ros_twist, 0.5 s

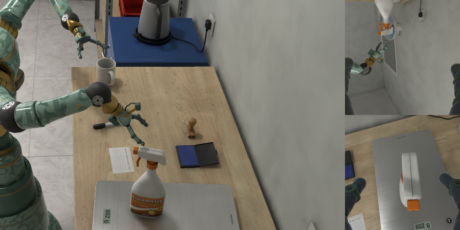R 481 -480 359, 72 -19 -66, -26 -97 0, 66, tips 0 -39 96, 0 38 97. L 363 7 305, 44 -88 -20, 90 43 10, 83, tips 0 50 96, 0 -49 97. Camera 283 -1509 1314, 20 74 -64, 98 -16 11

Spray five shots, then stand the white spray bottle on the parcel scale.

right_twist: {linear: {x: -0.012, y: 0.011, z: 0.013}, angular: {x: 0.00, y: 0.00, z: 0.00}}
right_gripper: {position: 0.066}
right_thumb: {thumb_x: 0.000, thumb_y: 0.000, thumb_z: 0.000}
right_index: {index_x: 0.000, index_y: 0.000, index_z: 0.000}
left_twist: {linear: {x: 0.001, y: 0.000, z: 0.000}, angular: {x: 0.00, y: 0.00, z: 0.00}}
left_gripper: {position: 0.083}
left_thumb: {thumb_x: 0.000, thumb_y: 0.000, thumb_z: 0.000}
left_index: {index_x: 0.000, index_y: 0.000, index_z: 0.000}
